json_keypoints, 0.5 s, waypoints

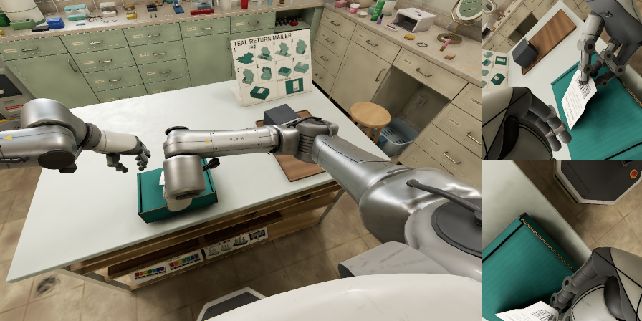R 513 58 925, 87 27 -41, -46 12 -88, 0, tips 17 42 134, 27 52 135, 6 55 135, -11 46 60. L 584 162 959, 14 16 -98, -18 97 14, 26, tips 15 -29 134, 25 -72 135, 6 -71 135, -11 -72 131. Base. Head -19 51. Camera 128 -24 1451, 59 -20 -78, -32 -95 0
{"right": {"points": [408.9, 26.2, 974.7, 518.0, 57.1, 933.9, 508.9, 59.4, 916.2], "thumb": [17.2, 42.3, 134.3], "index": [27.3, 51.5, 134.9], "middle": [6.2, 55.0, 134.9], "ring": [-10.7, 46.2, 60.2]}, "left": {"points": [567.2, 142.1, 1076.4, 579.9, 184.4, 962.5, 588.0, 139.4, 956.1], "thumb": [15.1, -29.3, 134.1], "index": [24.6, -71.9, 135.3], "middle": [6.3, -71.3, 135.1], "ring": [-10.9, -71.9, 131.5]}, "base": [0.0, 0.0, 0.000], "head": [-0.329, 0.887]}

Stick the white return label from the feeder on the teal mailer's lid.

{"right": {"points": [433.0, 25.6, 988.3, 522.5, 56.4, 913.9, 508.1, 58.7, 900.2], "thumb": [18.2, 70.5, 121.3], "index": [20.3, 36.6, 127.9], "middle": [5.3, 43.7, 129.2], "ring": [-10.7, 46.2, 60.1]}, "left": {"points": [574.0, 97.7, 1056.5, 585.4, 140.0, 942.4, 594.5, 95.1, 936.1], "thumb": [15.3, -29.4, 133.7], "middle": [6.3, -71.5, 135.2], "ring": [-10.9, -71.8, 131.5]}, "base": [-0.3, 0.1, 0.000]}
